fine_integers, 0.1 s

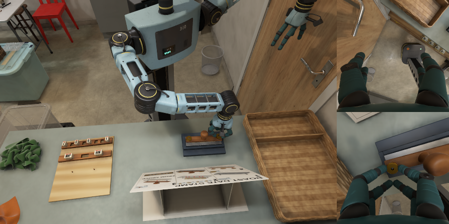R 493 -13 77, 0 0 -100, -72 -69 0, 20, tips 18 -19 130, 19 17 130, -19 8 127, -19 -8 127. L 402 412 347, 0 0 -100, 0 -100 0, 112, tips 19 66 131, 19 -66 131, -19 -66 131, -19 66 131. Base. Camera 775 -439 863, -53 30 -80, 55 84 -5
49283,-1320,7727,-28867,12356,4,2000,1831,-1884,13010,1857,1736,12974,-1857,770,12691,-1857,-767,12673,40190,41222,34727,31400,6,-25,11170,1857,6608,13105,1857,-6614,13101,-1857,-6615,13101,-1857,6610,13103,0,0,0

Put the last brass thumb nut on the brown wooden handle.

50301,-762,7658,-23220,21159,-1,531,1842,-1150,12788,1857,603,12545,-1857,797,12672,-1857,-750,12660,40229,41183,34732,31409,7,-16,11170,1857,6608,13105,1857,-6614,13101,-1857,-6615,13101,-1857,6610,13103,-2,-6,-1
